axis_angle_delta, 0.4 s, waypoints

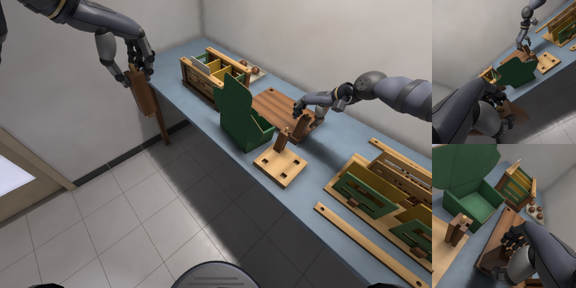R 623 -320 120, 1 1 -100, 76 65 1, 49, tips 15 15 124, 21 79 126, 4 78 125, -12 78 122, -27 81 110. L 470 160 392, 0 0 -100, -66 75 0, 25, tips 15 -25 124, 21 -65 126, 4 -65 125, -12 -59 122, -28 -61 109. Base. Head 0 52. Camera 126 0 609, 62 0 -78, 0 -100 0

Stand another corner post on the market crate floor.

right position: 0.0 0.0 1.4; gripper: 4.9; thumb: 0.0 0.0 0.0; index: 0.0 0.0 0.0; middle: 0.0 0.0 0.0; ring: 0.0 0.1 0.0; little: 0.0 0.0 0.0
left position: 0.0 0.0 0.0; gripper: 1.0; thumb: 0.1 -1.7 -0.4; index: -0.1 1.0 -0.3; middle: 0.0 0.7 -0.2; ring: 0.0 0.0 0.0; little: 0.0 -0.1 0.0
base: 0.0 0.0 0.0
head: 0.1 0.0
